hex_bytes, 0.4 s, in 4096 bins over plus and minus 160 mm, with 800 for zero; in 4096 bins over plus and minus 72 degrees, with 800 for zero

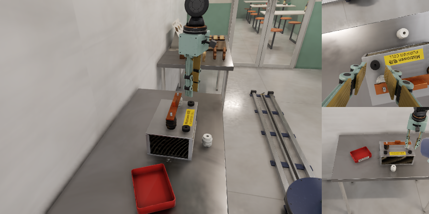R 125 399 836, 0 100 0, -53 0 -85, 48. Camera 599, -2 51 86, 100 3 0

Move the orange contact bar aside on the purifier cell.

7ADA0C62D7FE7FEB58CD0
